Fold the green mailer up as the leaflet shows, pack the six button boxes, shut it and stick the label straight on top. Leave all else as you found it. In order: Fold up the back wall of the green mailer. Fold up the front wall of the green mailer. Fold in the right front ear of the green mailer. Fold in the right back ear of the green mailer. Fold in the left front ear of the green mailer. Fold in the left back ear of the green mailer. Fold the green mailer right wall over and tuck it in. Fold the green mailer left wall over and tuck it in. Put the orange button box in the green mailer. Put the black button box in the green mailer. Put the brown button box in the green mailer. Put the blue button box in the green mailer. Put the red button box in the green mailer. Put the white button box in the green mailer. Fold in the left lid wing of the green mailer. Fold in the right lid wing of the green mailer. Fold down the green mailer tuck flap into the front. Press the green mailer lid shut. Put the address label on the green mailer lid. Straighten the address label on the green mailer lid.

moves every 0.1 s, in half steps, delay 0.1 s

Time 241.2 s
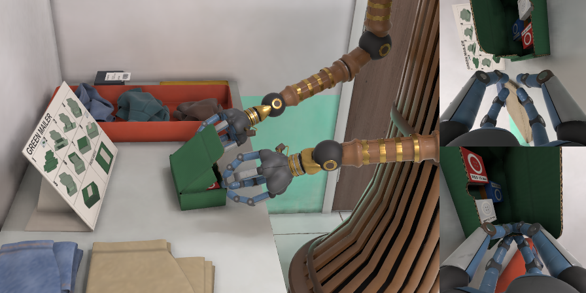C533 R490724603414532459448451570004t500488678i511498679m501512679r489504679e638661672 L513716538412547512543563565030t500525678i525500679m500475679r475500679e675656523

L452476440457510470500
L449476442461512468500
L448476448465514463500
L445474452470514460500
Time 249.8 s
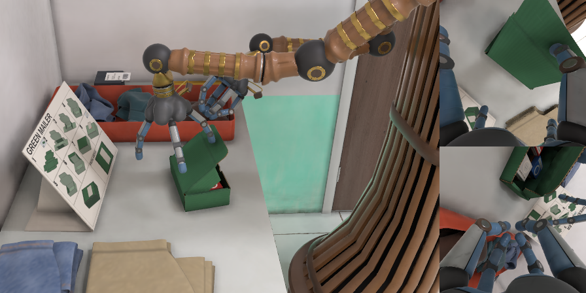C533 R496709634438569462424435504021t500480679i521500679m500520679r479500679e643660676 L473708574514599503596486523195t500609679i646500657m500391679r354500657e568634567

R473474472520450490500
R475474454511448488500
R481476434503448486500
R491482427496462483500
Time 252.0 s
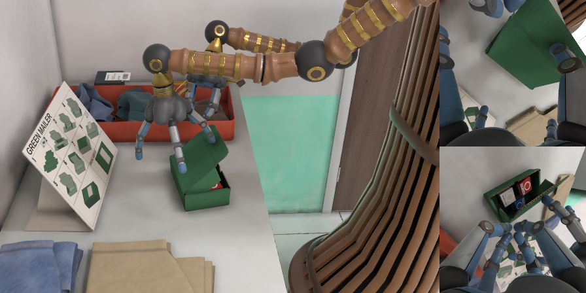C533 R489703608480581445429449452010t500485679i516500679m500515679r485500679e606662652 L473708574514599503596486523195t500610679i646500657m500391679r354500657e568634567

R502504466501498502500t500505500i494500500m500493499r505500500
R508508471501498502500t500506500i493500499r506500499
R514512484t500505499i494500498m499496498r505500498
R518516498498500501500t500506497i490500495m500489495r510500495
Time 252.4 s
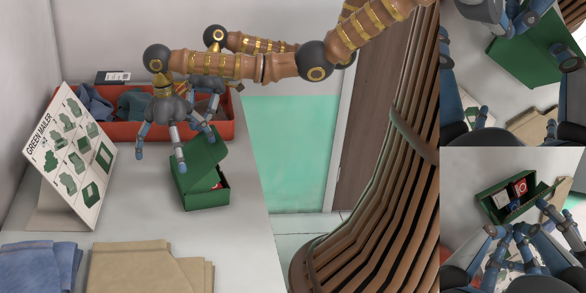C533 R488704600481581444430449450003t500489680i513500681m500511681r488500681e605662651 L473708574514599503596486523195t500610679i646500657m500391679r354500657e568634567

R522520505494500502500t500512493i483500490m500482490r518499490 Lt500502500
R526524507492500503500t500515491i477499486m500475485r525499486 L507500500500500500500t500500501
R526528507492500503500t500516490i476499485m500475484r525499485 L532510506504498495500
R526528507492500503500 L560520509508494490500t500498500
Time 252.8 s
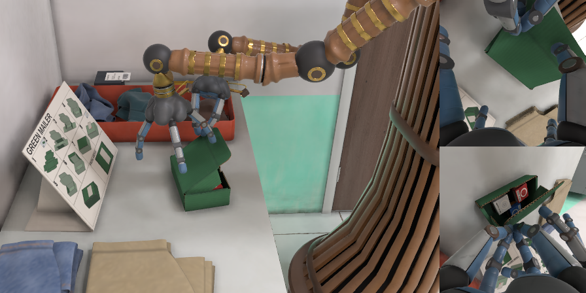C533 R493709601480579442431447451000t500491680i511500680m500510681r489501680e610662655 L474708574514599503596486523195t500611679i646500657m500391679r354500657e569635567

R523530507492500503500t500515491 L571528511509494487500
R520528506492500503500 L571534511509494487500
R511518502 L564544511510494486500
R506506501498500501500 L553552509513494487500
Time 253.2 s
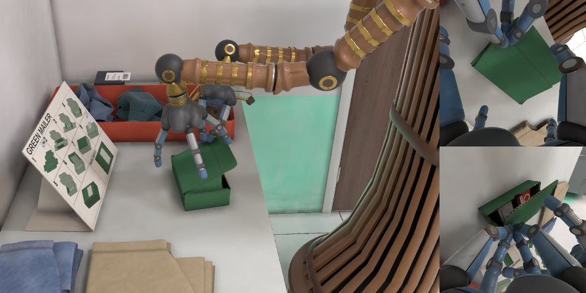C533 R497715602479575437432443455000t500492679i511500680m501510681r490501681e616663659 L488714577522597509594477526195t500609679i646500657m500391679r354500657e578641566

L530556502514494496500
L509552496514496503500
L501530494509498506500
L502508496
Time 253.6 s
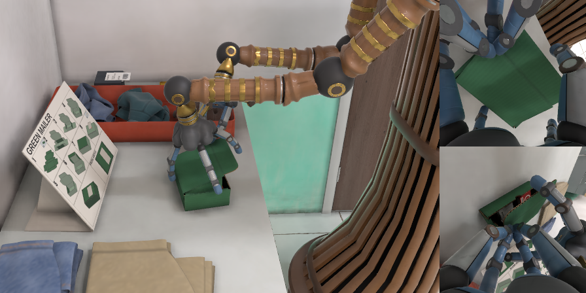C533 R497716602479574437432442455000t500491679i511500680m501510681r490501681e616663660 L495725579525595518592470527195t500609679i646500657m500391679r354500657e581645564

hold
L502498499500500500500
L500498500
hold
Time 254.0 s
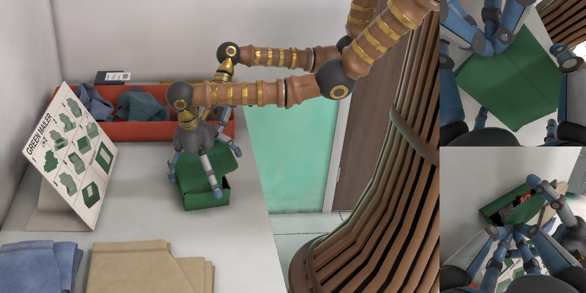C533 R497716602478574437432442455000t500491679i511500680m501510681r490501681e616663660 L495727579523595521592471527195t500609679i646500657m500391679r354500657e582645563

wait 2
Lt500494500m500506500
Lt500488500m500512500
Lt500488500m500512500
Lt500491500m500511500
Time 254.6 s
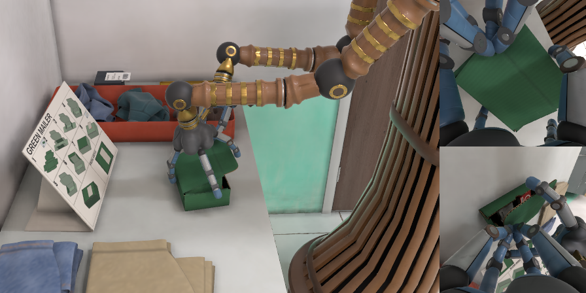C533 R497716602479574437432442455000t500491679i511500680m501510681r490501681e616663660 L495727579524595521592471527187t500603679i646500657m500397679r354500657e582645563

Lt500500501m500504501
Lt500496503i495500504m500515504r505500504
Lt500488504i492500506m500525504r508500506
Lt500483504i492500506m500529504r508500506
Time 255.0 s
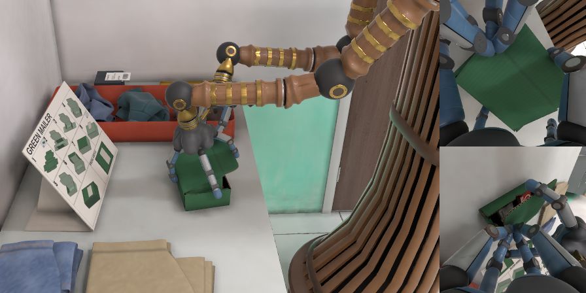C533 R497716602479574437432442455000t500491679i511500680m501510681r490501681e616663660 L495727579524595521592471527180t500601679i644500659m500401679r356500659e582645563

Lt500482503i492500506m500530503r508500506
Lt500481502i492500506r508500506
Lt500482502i492500505r508500505
Li492500505m500531502r508500505
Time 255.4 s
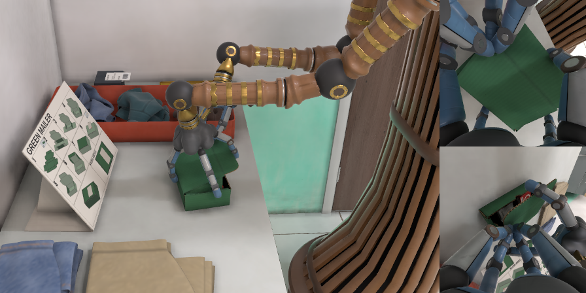C533 R497716602478574437432442455000t500491679i511500680m501510681r490501681e616663660 L495727579523595521592472527178t500599680i635500666m500401679r365500666e582645563

Li492500505r508500505
L503502498499500503500i493500504r507500504
L504508500498502508500i493500504r507500504
L508512502497504514500i493500504r507500504
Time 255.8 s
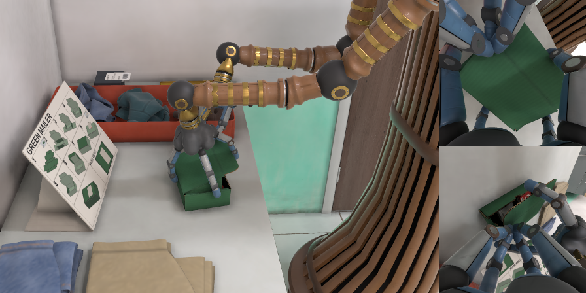C533 R497716602479574437432442455000t500491679i511500680m501510681r490501681e616663660 L495728579522595520592473527178t500599679i626500671m500401679r374500672e584646563

L510512501497504514500
R504482502497500502500 L507510500498504511500i494500503m501530503r506500503
R506454510489502505500
R504446517481502507500 L504502500
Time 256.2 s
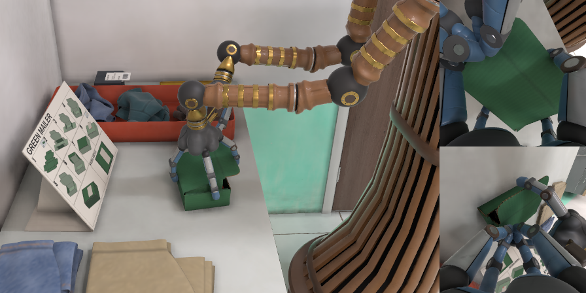C533 R498713603478573435432440457000t500491680i511500680m501510681r490501681e617663660 L496730579512598517595483525173t500596679i618500676m499403679r380500675e591650562

R492460521472502511500
R487476520470504509500
R487488518477504508500
R491494508484502505500
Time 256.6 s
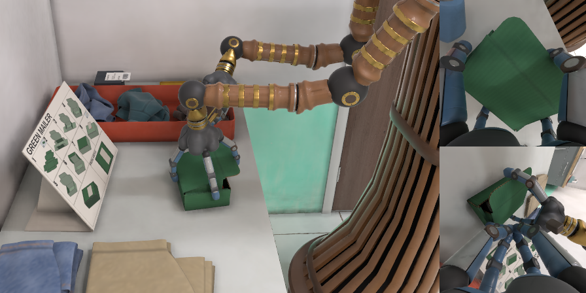C533 R496705607472559424435430469000t500491680i511500680m501510681r490501681e620663663 L496730579512598517595483525174t500597679i616500676m500403679r381500675e591650562

R498498504492500503500
hold
R503498498
hold
hold
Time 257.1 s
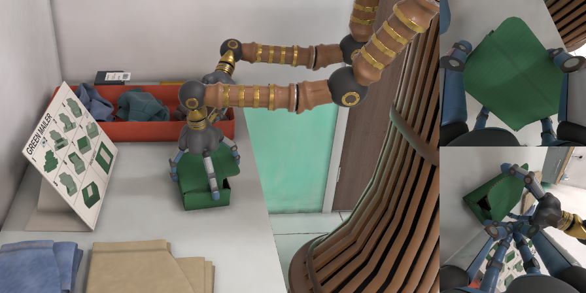C533 R495704608470553420437427475000t500491680i511500680m501510681r490501681e620663663 L496730579512598517595484525174t500597679i616500676m500403679r381500675e591650562

Lt500481503m500535502r503500502
Lt500471502m500549499
Lt500469502m500551499
Lm500552499r504500502
Lt500472502m500553498
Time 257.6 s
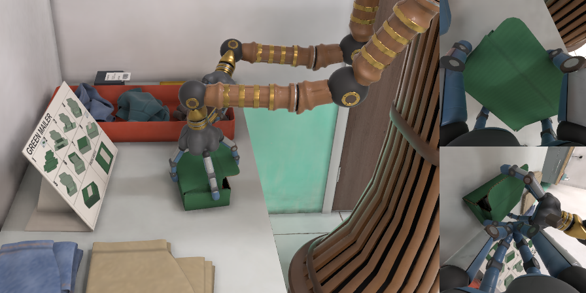C533 R495704608470553420437427475000t500491680i511500680m501510681r490501681e620663663 L496730579512598517595484525170t500593680i616500676m500403679r380500675e591650562

hold
R502498499 Lt500481498m499540493
Lt500477494i496499502m498530490r505499502
Lt500484495i496499502m497514494r506499503
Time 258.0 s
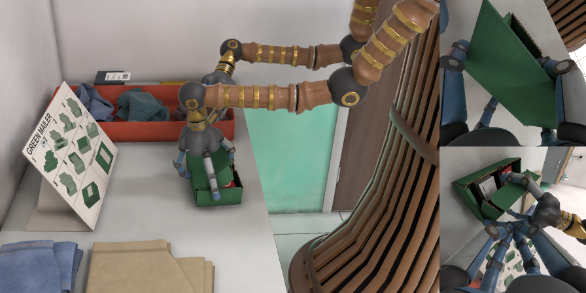C533 R495704608470553420437427475000t500491680i511500680m501510681r490501681e620663663 L496731579513598517595483525103t500567681i617500676m501444679r381501675e591650562

Lt500496498i495500502m497504498r507499503
Lt500507501i496500502m497497500r506499503
Lt500510501i497500501m498494500r505499502
Lt500494500i499500501m499506500r503500502
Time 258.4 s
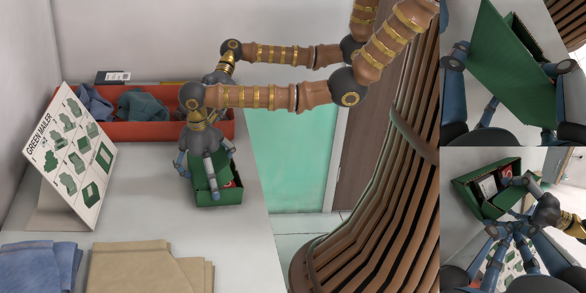C533 R495704608470553420437427475000t500491680i511500680m501510681r490501681e620663663 L496730579513598517595483525101t500563678i616500676m500443678r382500676e591650562

Lt500491499i502501499m501507499r499500500
Lt500491500i507501497m501506500r495501498
L502496499t500498500i510501495m501504500r492501495
Li512500493r489501494
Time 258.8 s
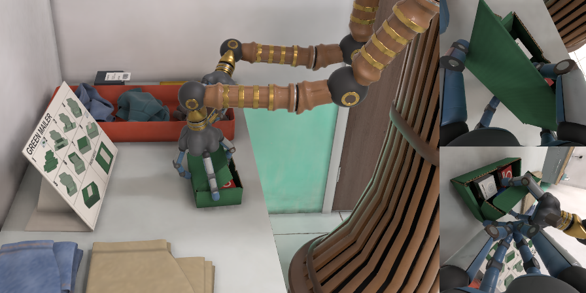C533 R495704608470553420437427475000t500491680i511500680m501510681r490501681e620663663 L496730579513598517595483525097t500560678i620500675m499443679r379499675e591650562

L502496499i512500493m500503499r488500493
Lt500499500i510500493m500503499r489500493
Lt500499500i509500494r492500494
Lt500499500i507500495m500502499r494500495
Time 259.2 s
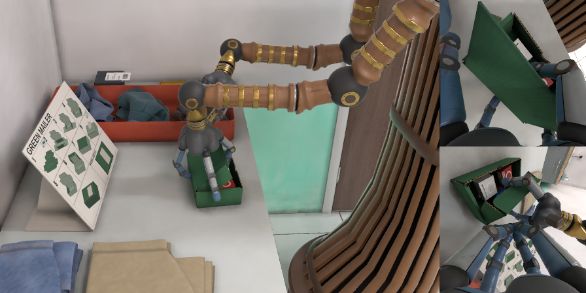C533 R495704608470553420437427475000t500491680i511500680m501510681r490501681e620663663 L496730579513598517595483525099t500561679i633500668m499442679r367500668e591650562

Lt500525500i498500502m501497500r502500502
Lt500529500m502495500
Lt500529498m502494499
Lt500524495i498500501m500498500r503500502
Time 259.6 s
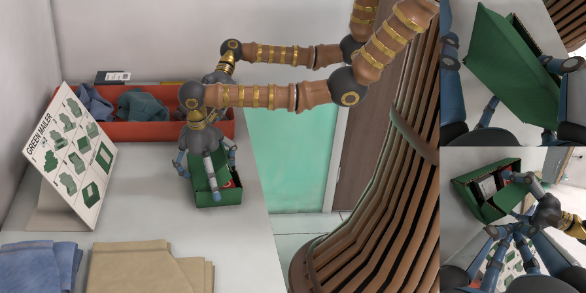C533 R495704608470553420437427475000t500491680i511500680m501510681r490501681e620663663 L496730579513598517595483525127t500586679i634500667m501439679r365500667e591650562

Lt500508497m499501500
Lt500489500m499503500
Lt500465501
Lt500466500m500502500
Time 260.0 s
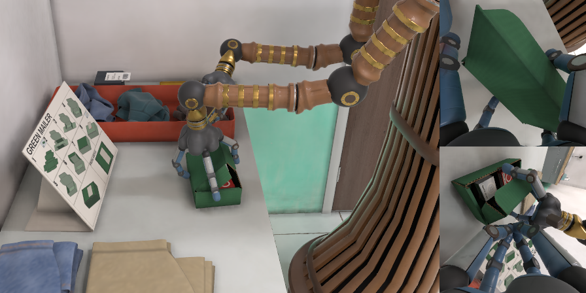C533 R495704608470553420437427475000t500491680i511500680m501510681r490501681e620663663 L496730579513598517595483525135t500593676i633500667m500438679r367500668e591650562

Lt500468497m499504500
Lt500478499m499506500
Lt500492503m499508500
Lt500506505m500509500
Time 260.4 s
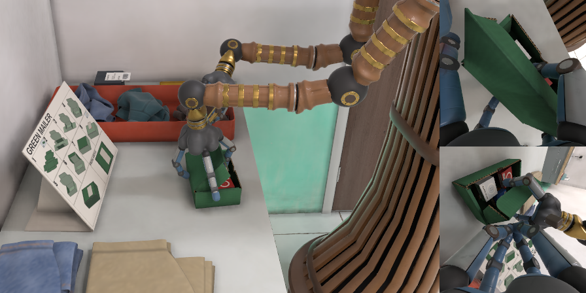C533 R495704608470553420437427475000t500491680i511500680m501510681r490501681e620663663 L496730579513598517596483525101t500559675i633500667m500439679r365499667e591650562

Lt500520503m501510499
Lt500530500
Lt500516498m500498499
Lt500511497m499494499
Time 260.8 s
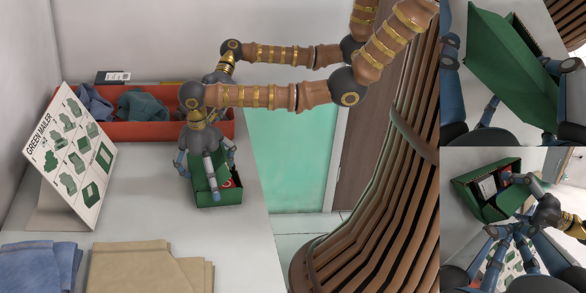C533 R495704608470553420437427475000t500491680i511500680m501510681r490501681e620663663 L496730579513598517595483525114t500577680i633500667m500443679r366500667e591650562

Lt500499497m499491499
Lt500493498m499494499
Lt500484500m500501500
Lt500479502
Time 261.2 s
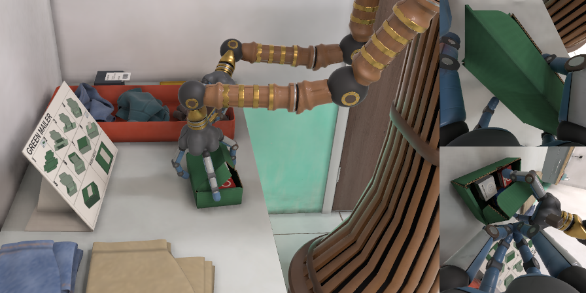C533 R495704608470553420437427475000t500491680i511500680m501510681r490501681e620663663 L496730579513598517595483525127t500583676i633500667m499436678r366500667e591650562

Lt500483503m501504501
Lt500488504m501504501
Lt500497504m501507501
Lt500509502m501508500
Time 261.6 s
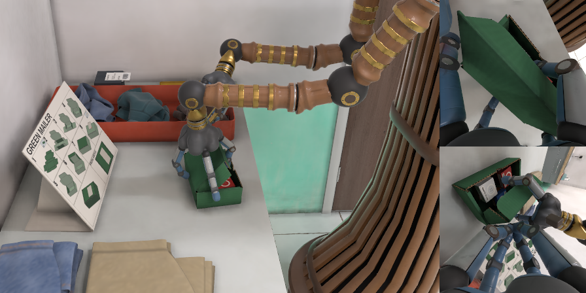C533 R495704608470553420437427475000t500491680i511500680m501510681r490501681e620663663 L496730579513598517595483525107t500565680i633500667m500438679r366499667e591650562

Lt500523498m501510499
Lt500511497m500501499
Lt500509494m499499498
Lt500500494m499497498
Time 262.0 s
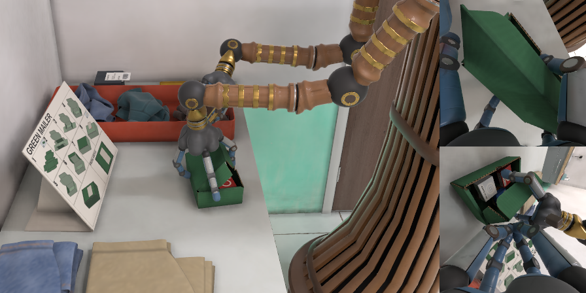C533 R495704608470553420437427475000t500491680i511500680m501510681r490501681e620663663 L496730579513598517595483525121t500583680i633500667m501442679r366500667e591650562

Lt500497495m498497498
Lt500491499m500499500
Lt500486504m500500501
Lt500490506
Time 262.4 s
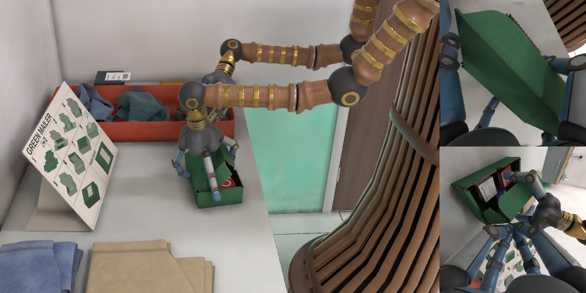C533 R495704608470553420437427475000t500491680i511500680m501510681r490501681e620663663 L496730579513598517595483525120t500579674i633500667m499439678r366500667e591650562

R501498494 Lt500490505
R500496488501502502500 L503498498t500491504m501503501
R500494481501504502500 L504498500t500498503m502504501
R500494481500504500500 L504500500t500509501m502505501
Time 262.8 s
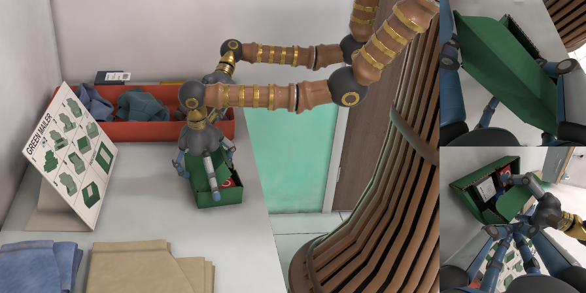C533 R494704606469553421437427475000t500491680i511500680m501510681r490501681e620663663 L496730579513598517595483525109t500568681i633500667m500439679r366500667e591650562

R504498483 L504500500
R506500487500502500500 L506500498t500508496m500501499
R513506491 Lt500506494m499501498
R523514499 Lt500505493m497502497
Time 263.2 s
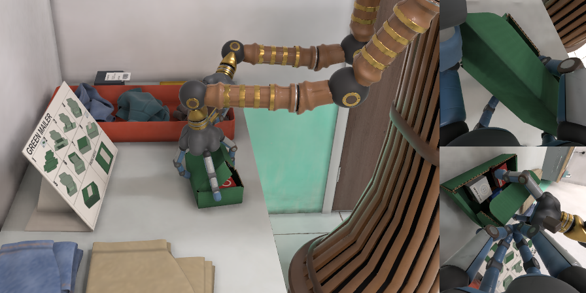C533 R494704603468553421436427476000t500491680i511500680m501510681r490501681e621663663 L497730579513598517595483525120t500579680i633500667m501439679r366500667e592650562

R530520502 Lt500502494m496503498
R531522504 L500496500t500495498m495505499
R531526504 Lt500488503m495507500
R529526505 Lt500490506m496508501
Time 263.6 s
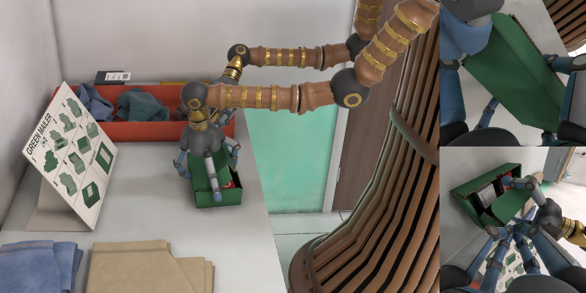C533 R500708604468553422436427476000t500492679i511501680m501510681r490501681e626663667 L497730579512598517596484524125t500583674i633500667m498439678r366500667e593651562

R527526504 Lt500496505m502501501
R525526503e514498517 Lt500497505m505499502
R522524500 Lt500497504m508498501
R518522503 Lm507498501
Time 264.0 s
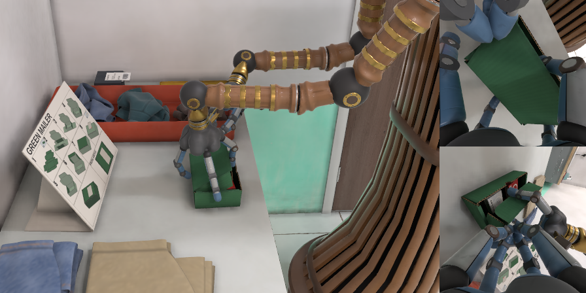C533 R505713605468553422436427476000t500492679i511501680m501510681r490501681e630662670 L497730579512598517596484524120t500579681i633500667m501440680r366500667e592651562

R515520502 Lt500495499m503500499
R513518501 Lt500494495m497504498
R510512501 Lt500500494m490506498
hold
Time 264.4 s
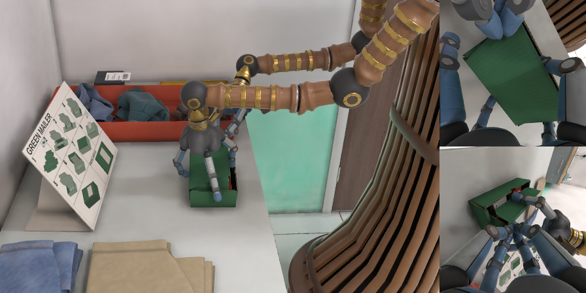C533 R507716605468553421436426477000t500492679i511501680m501510681r490501681e632662672 L497730579512598517596484524123t500579680i633500667m507436679r366500667e592651562

R506506501
hold
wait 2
R504506500
R506510501
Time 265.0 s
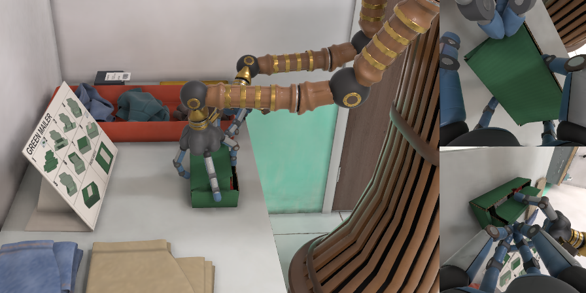C533 R507717605468553421436426477000t500492679i511501680m501510681r490501681e632662672 L497730579512598517596484524126t500583676i633500667m500438679r366500667e592651562

R506512501
R506512501
hold
R504506500
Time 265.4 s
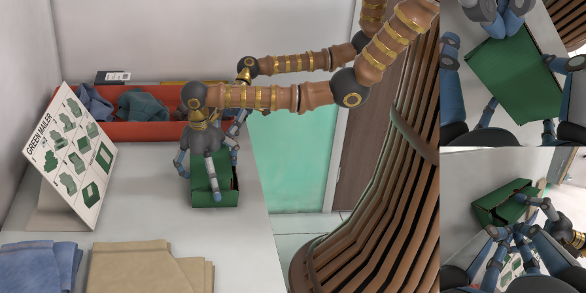C533 R508719605468553421436426477000t500492679i511501680m501510681r490501681e632662672 L497730579512598517596484524127t500584676i633500667m500437679r366500667e592651562

hold
hold
Lt500495502m500502500
Lt500498501m500501500
Lt500500499m500499500
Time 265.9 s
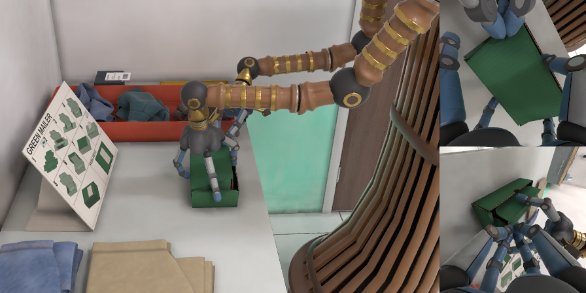C533 R508719605468553421436426477000t500492679i511501680m501510681r490501681e632662672 L497730579512598517596484524127t500585676i633500667m500437679r366500667e592651562

Lt500501499m499499500
Lt500501499m499498500
Lt500501500m499498500
Lt500502501i502500498m499492500r498500498
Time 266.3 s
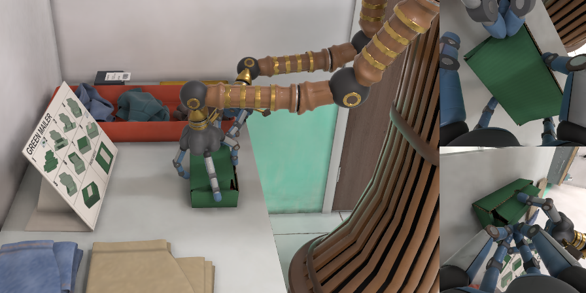C533 R508719605468553421436427477000t500492679i511501680m501510681r490501681e632662672 L497730579512598517596484524134t500589676i633500667m500435679r366500667e592651562

Lt500505502i507500495m500482500r493500495
Lt500509502i510500493m500478500r491500493
Lt500512502m500477500r491500493
Lt500511502i506500495m500480500r495500495
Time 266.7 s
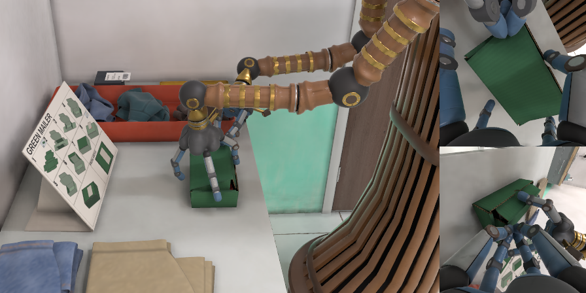C533 R508719605468553421436427477000t500492679i511501680m501510681r490501681e632662672 L496730579513598517595483525160t500597678i642500661m500417679r359500662e592650562

Lt500510501m500481500r495500496
hold
Lt500504499i504500497r497500497
Lt500499500r496500496
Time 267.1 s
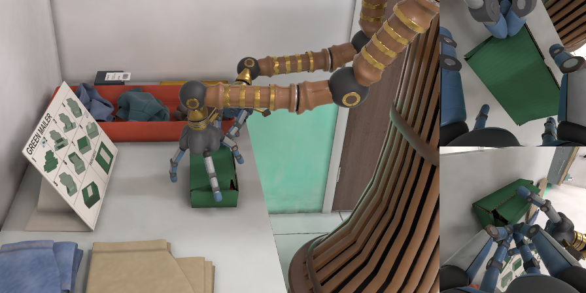C533 R508719605468553421436427477000t500492679i511501680m501510681r490501681e632662672 L497730579513598517595483525193t500609679i643500661m500396679r357500661e592650562

Lt500498500i503500497
Lt500496500i501500499
hold
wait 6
L502464499e499496510
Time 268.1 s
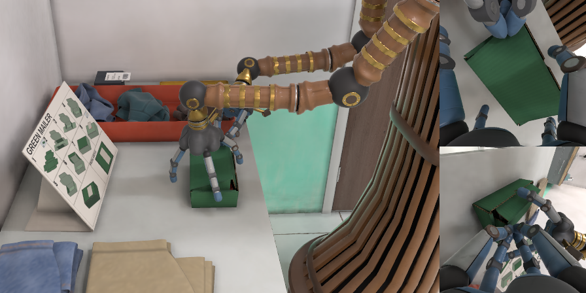C533 R508719605468553421436427477000t500492679i511501680m501510681r490501681e632662672 L497730579513598517595483525191t500605679i646500657m500394679r358500661e592650562

R503500498500502500500 L501430494499500503500
R506502498500504500500 L507412474498504508500
R509506496502506499500 L516410447500506514500
R511510491504508495500 L526424422500508522500
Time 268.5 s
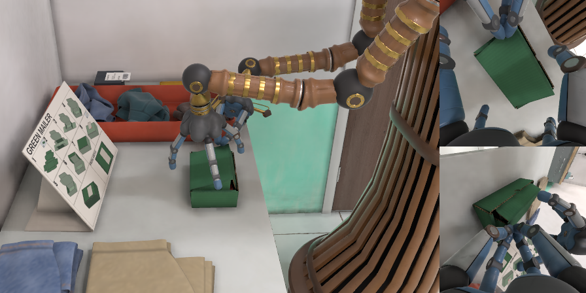C533 R508720606467553422436427478000t500492679i511501680m501510681r490501681e633662673 L497717577510598517596487524191t500605679i646500657m500394679r358500661e595652562

R509514487508510490500 L533444403497510528500
R504516488514508484500 L535458392496510531500
R502514485518506479500 L535466387496510531500
R497510485521506477500 L534474386494510532500
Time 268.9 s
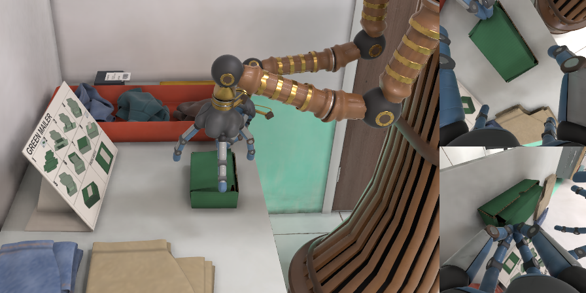C533 R509723604466560427429433478000t500492679i511501680m501510681r490501681e634662673 L502704557490598514598508517191t500605679i646500657m500394679r358500661e611659550

R497508488524504478500 L534480390493510533500
R498504494516502485500 L528486411494508528500
L521490437496506519500
L513494468498504511500
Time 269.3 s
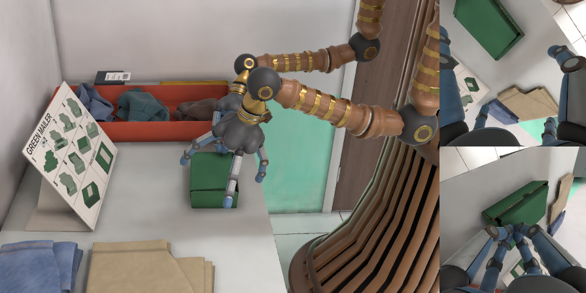C533 R509725602474574438419448472000t500492679i511501680m501510681r490501681e629663669 L508699534468594512595531509191t500605679i646500657m500394679r358500661e630663536

L506496491
hold
hold
hold
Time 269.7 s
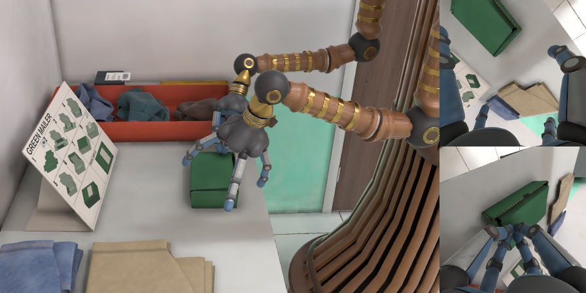C533 R509725602474574438419448471000t500492679i511500680m501510681r490501681e628663668 L510698530464593511593535507191t500605679i646500657m500394679r358500661e634663534

hold
L501500502
L502502503
hold
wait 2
